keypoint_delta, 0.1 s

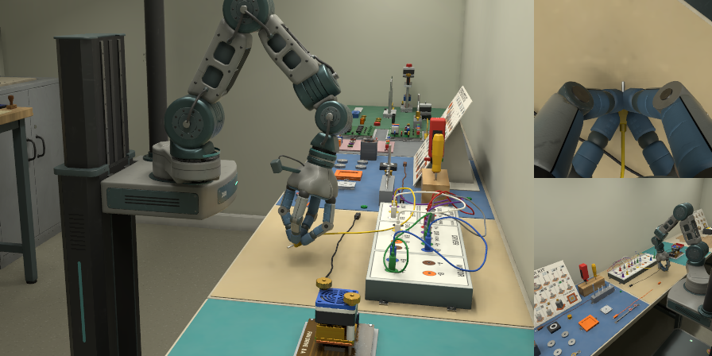R 69 474 1375, -28 95 -12, 36 22 90, 7, tips 0 -8 157, 9 0 157, 0 18 155, -17 0 155. Base. Camera 525, 0 24 97, 100 -1 0

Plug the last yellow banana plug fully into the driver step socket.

R500478497529511519524505506t500517490i474500482m500479488r521500488 B500500500
